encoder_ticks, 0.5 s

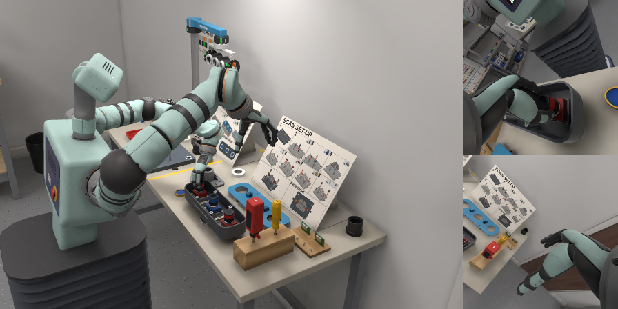R joints 46 132 -8 100 152 -90 42, 390 -405 1263, 0 1 -100, 100 0 0, 81, tips 13 -10 103, 18 89 104, 3 90 105. L joints 87 43 -77 85 152 -91 -59, 452 51 893, 0 -1 -100, 75 66 -1, 26, tips 14 -19 104, 18 -58 106, 3 -56 105. Torso joints 210. Base. Camera -157 -1238 1746, 45 77 -46, 87 -50 1
2572,3551,1956,3185,3782,1022,2530,81,13,-10,103,18,89,104,3,90,105,3037,2537,1172,3015,3773,1008,1374,26,14,-19,104,18,-58,106,3,-56,105,210,0,0,2048

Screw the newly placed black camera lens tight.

2565,3552,1962,3184,3783,1023,2531,81,13,-10,103,18,89,104,3,90,105,3066,2450,1151,2913,3863,785,1249,10,15,-38,99,18,-43,101,3,-51,103,210,0,0,2048
